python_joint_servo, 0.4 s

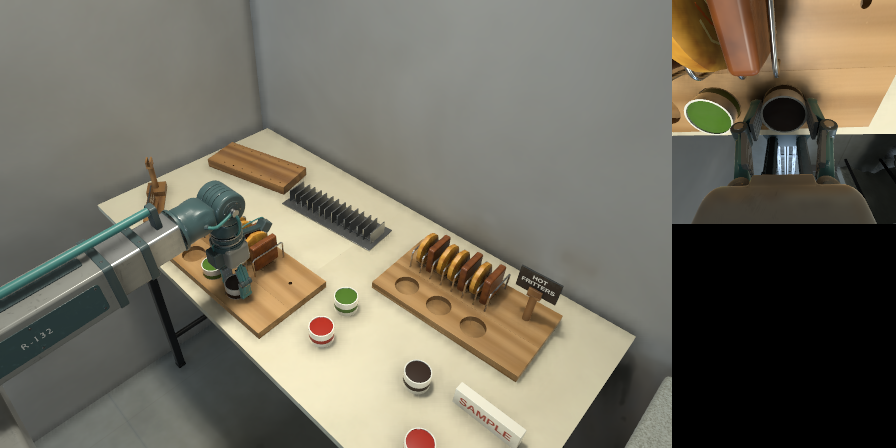R joints -1 93 47 47 0 -92 0, 603 13 819, 0 0 -100, 2 -100 0, 52. Torso joints 531. Base. Camera 224 -673 1636, 54 54 -65, 70 -71 0
arm.servo_j([-0.023, 1.617, 0.047, 0.047, 0.001, -1.614, 0.001])
arm.gripper.move(0.052)
torso.move(0.531)
base.move(0.000, 0.000, 0.000)

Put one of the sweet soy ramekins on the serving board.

arm.servo_j([-0.023, 1.616, 0.047, 0.047, 0.001, -1.613, 0.001])
arm.gripper.move(0.067)
